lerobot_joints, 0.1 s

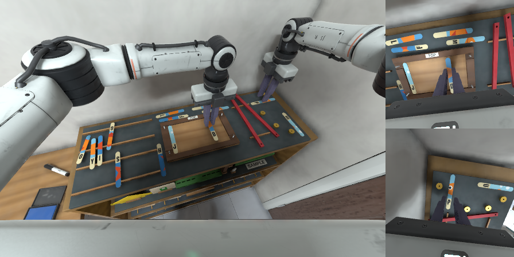R joints 95 23 -120 37 -64 77 -96, 634 -313 49, 0 0 -100, -96 -28 0, 26. L joints 88 -2 -95 66 91 -85 85, 485 -64 55, 0 0 -100, 27 -96 0, 14. Torso joints 320. Base. Head 0 54. Camera 143 0 487, 58 0 -81, 0 -100 0
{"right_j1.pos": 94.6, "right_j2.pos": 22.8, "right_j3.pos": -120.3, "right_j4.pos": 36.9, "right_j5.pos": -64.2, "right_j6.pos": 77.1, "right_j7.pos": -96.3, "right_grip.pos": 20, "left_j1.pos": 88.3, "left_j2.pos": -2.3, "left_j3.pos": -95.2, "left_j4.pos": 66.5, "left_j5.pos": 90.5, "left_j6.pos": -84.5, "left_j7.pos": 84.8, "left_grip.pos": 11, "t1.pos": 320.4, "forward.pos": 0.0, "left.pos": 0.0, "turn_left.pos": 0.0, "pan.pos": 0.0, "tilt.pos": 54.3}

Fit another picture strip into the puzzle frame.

{"right_j1.pos": 93.6, "right_j2.pos": 22.3, "right_j3.pos": -120.1, "right_j4.pos": 35.7, "right_j5.pos": -64.2, "right_j6.pos": 76.6, "right_j7.pos": -96.8, "right_grip.pos": 20, "left_j1.pos": 88.3, "left_j2.pos": -2.3, "left_j3.pos": -95.2, "left_j4.pos": 66.5, "left_j5.pos": 90.5, "left_j6.pos": -84.5, "left_j7.pos": 84.8, "left_grip.pos": 0, "t1.pos": 320.4, "forward.pos": -0.1, "left.pos": 0.0, "turn_left.pos": 0.0, "pan.pos": -0.2, "tilt.pos": 54.2}
